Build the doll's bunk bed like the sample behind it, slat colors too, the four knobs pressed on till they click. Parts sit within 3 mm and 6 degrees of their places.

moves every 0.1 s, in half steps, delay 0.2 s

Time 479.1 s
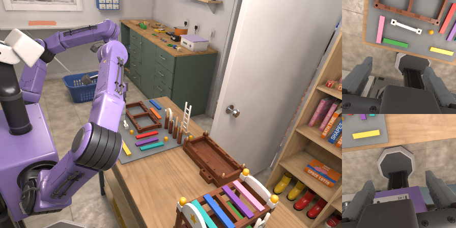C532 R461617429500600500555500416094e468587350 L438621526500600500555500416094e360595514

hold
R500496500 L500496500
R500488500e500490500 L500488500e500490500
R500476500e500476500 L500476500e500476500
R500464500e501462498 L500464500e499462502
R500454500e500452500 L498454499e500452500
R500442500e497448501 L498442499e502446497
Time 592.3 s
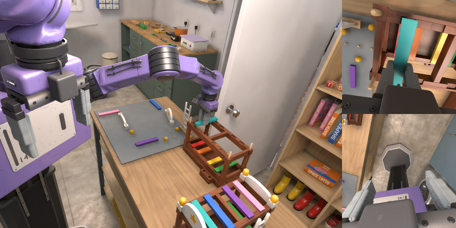C532 R459566331500600500450500414094e391536289 L555650473500600500551500414021e503561417

L500518500
L502516501
L500514500
L500510500
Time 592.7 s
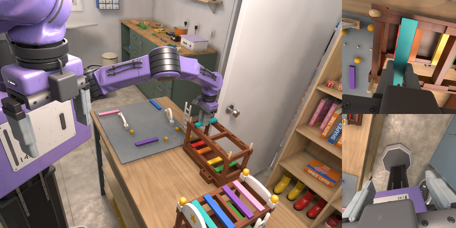C532 R459566331500600500450500414094e391536289 L556652473500600500551500414021e503562417

L500506500
hold
hold
hold
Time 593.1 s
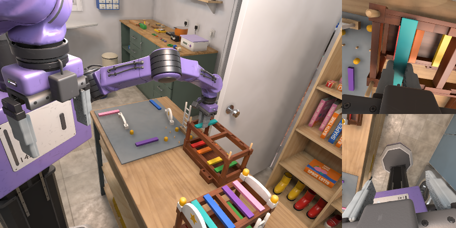C532 R459566331500600500450500414094e391536289 L556654473500600500551500414021e504563418

L500500500500500500510
hold
hold
hold
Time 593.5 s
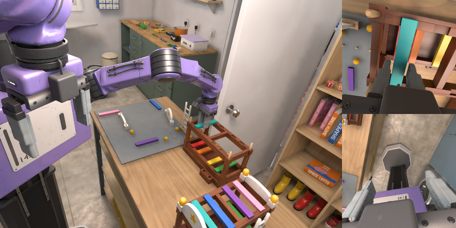C532 R459566331500600500450500414094e391536289 L556654473500600500551500414031e504563418

L500498500
L500484500
L496470502500498500500
L482460519503488499500e489480496
L461462540503478499500e489482496
L439478566505466499500
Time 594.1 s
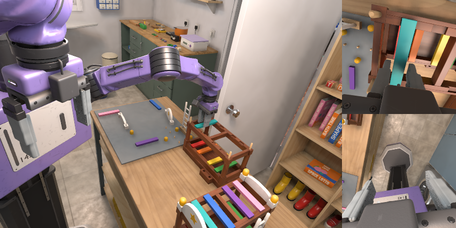C532 R459566331500600500450500414094e391536289 L556651473500600500552500414031e503561418

L423496585507458500509
L414514596508454498500e508500526
L414522600508454498500e513506533
L416530601508454498500e520516542
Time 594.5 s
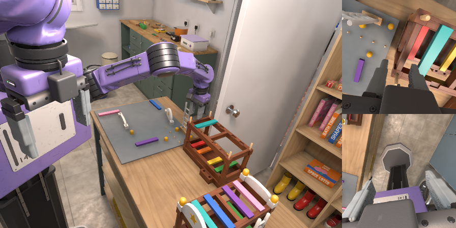C532 R459566330500600500450500414094e391536289 L545648485501600504569502427040e502559418

L419532603509452501500e521520551
L423534605509452501500e523526560
L427536606510454499500e522530566
L431538608510454499500e521534575
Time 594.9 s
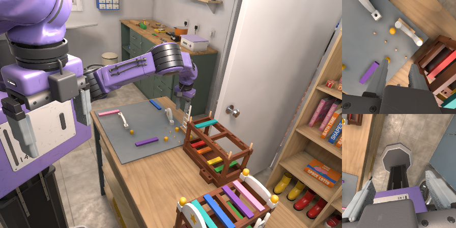C532 R459566331500600500450500414094e391536289 L530653503500600509587505450040e505560426

L433538611510454499500e518538580
L439538613508454498500e514542587
L443540615508454498500
L449542616510454499500
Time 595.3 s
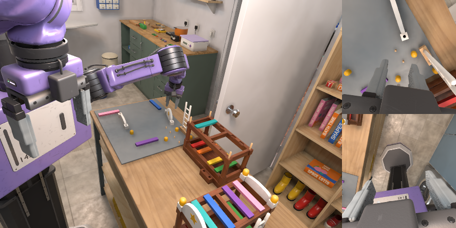C532 R459566331500600500449500414094e391536289 L518660523497599514597506477040e509566439

L452542618510452499500
L457544618511454497500
L459546618509454496500e478564598
L462550617509454496500
